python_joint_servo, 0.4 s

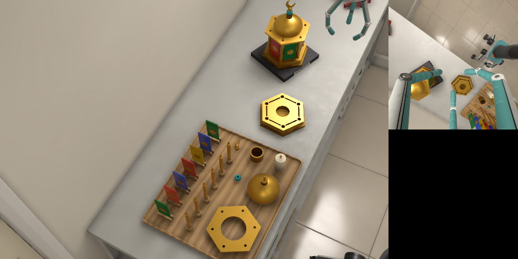R joints 39 98 -31 119 99 -94 -65, 382 -546 1176, 0 0 -100, 0 100 0, 67, tips 0 -39 199, 35 20 200, -35 20 200. Torso joints 508. Base. Camera 304 604 2274, 28 -48 -83, -91 -40 -8
arm.servo_j([0.687, 1.709, -0.544, 2.081, 1.723, -1.649, -1.136])
arm.gripper.move(0.067)
arm.move_thumb(0.000, -0.039, 0.199)
arm.move_index(0.035, 0.020, 0.200)
arm.move_middle(-0.035, 0.020, 0.200)
torso.move(0.508)
base.move(0.000, 0.000, 0.000)

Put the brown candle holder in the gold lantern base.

arm.servo_j([0.682, 1.728, -0.572, 2.045, 1.731, -1.616, -1.186])
arm.move_thumb(0.000, -0.040, 0.200)
arm.move_index(0.034, 0.020, 0.200)
arm.move_middle(-0.034, 0.020, 0.200)
base.move(0.035, 0.069, -0.001)
